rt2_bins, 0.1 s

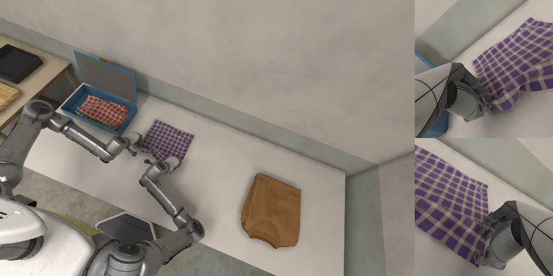R 560 -152 831, 2 0 -100, 95 -32 2, 34, tips 14 26 134, 25 76 136, 6 76 136, -11 76 132. L 590 86 849, 1 0 -100, -100 -1 -1, 0, tips 18 -48 132, 26 -60 136, 7 -59 135, -11 -54 132. Base. Camera 200 -358 1982, 48 6 -87, 36 -92 14

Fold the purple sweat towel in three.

0 128 129 124 128 128 128 171 128 128 128 128 128 128 128 128 128 128 128 128 128 127 128 128 128 128 254 128 128 128 128 128 128 128 128 128 128 128 128 128 128 128
